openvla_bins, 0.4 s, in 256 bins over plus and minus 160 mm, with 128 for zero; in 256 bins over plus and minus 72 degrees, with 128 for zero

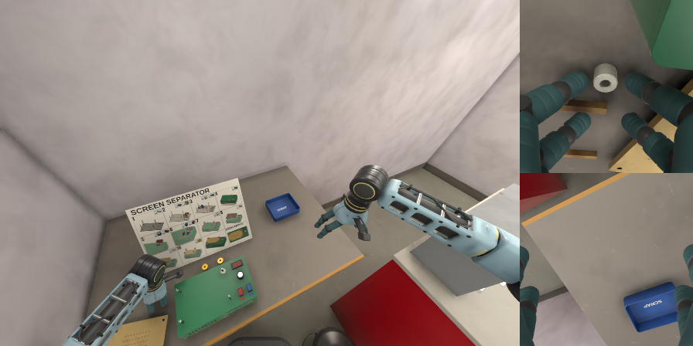R 257 184 560, 0 73 68, -100 0 0, 112, tips 19 -66 131, 19 66 131, -19 66 131, -19 -66 131. L -373 457 629, -23 80 56, 51 59 -63, 27, tips 18 21 132, 19 -21 131, -19 -21 131, -19 21 131. Base. Head 0 43. Camera 785, 0 -73 -68

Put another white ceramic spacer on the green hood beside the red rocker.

128 128 128 128 128 128 255 128 128 128 128 128 128 128 128 128 128 128 128 129 128 130 128 128 128 59 128 127 128 128 128 128 128 128 128 128 128 128 128 128 128 128 128
